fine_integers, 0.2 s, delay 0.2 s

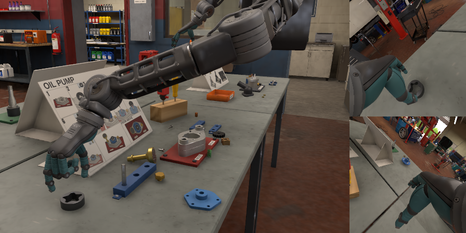R 355 -418 309, 0 0 -100, 100 0 0, 96, tips 15 -12 123, 21 106 124, 4 106 125, -13 107 122. L 573 611 68, 0 1 -100, -56 -83 -1, 47, tips 15 -4 124, 15 -89 125, 6 -44 74, -10 -40 66. Base. Camera 272 1222 417, 8 -95 -29, -100 -8 1
35544,-41813,30925,-22203,-22218,-9,9600,1495,-1203,12306,2111,10565,12424,395,10633,12532,-1254,10668,12163,57298,61063,6754,-29935,9239,-35,4730,1503,-416,12405,1475,-8923,12543,594,-4369,7439,-1004,-4039,6607,0,0,0

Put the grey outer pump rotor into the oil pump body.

35543,-41828,30931,-22198,-22227,-4,9600,1492,-1200,12307,2112,10562,12425,393,10631,12533,-1256,10666,12164,56774,61225,2936,-29938,9240,-52,4725,1506,-422,12491,1469,-8943,12541,576,-4399,7422,-1006,-4038,6618,1,2,1
